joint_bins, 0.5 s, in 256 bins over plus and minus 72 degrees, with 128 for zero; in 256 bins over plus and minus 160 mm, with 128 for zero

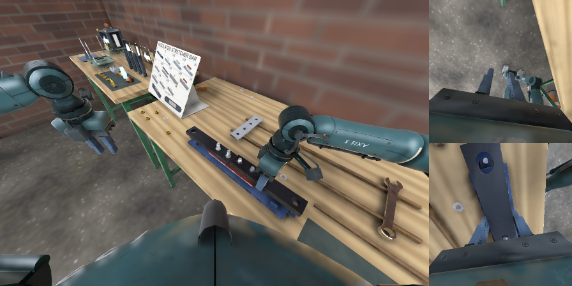R joints 73 50 -79 127 -95 92 30, 335 -155 57, -7 7 -100, -71 70 10, 50. L joints 98 72 -92 114 94 -94 46, 400 329 127, 0 0 -100, 5 -100 0, 30. Torso joints 374. Base. Head 0 46. Camera 111 0 453, 70 0 -72, 0 -100 0

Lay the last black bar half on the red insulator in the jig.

129 126 126 130 122 130 132 92 128 128 128 128 128 128 128 70 128 128 128 128 128 128
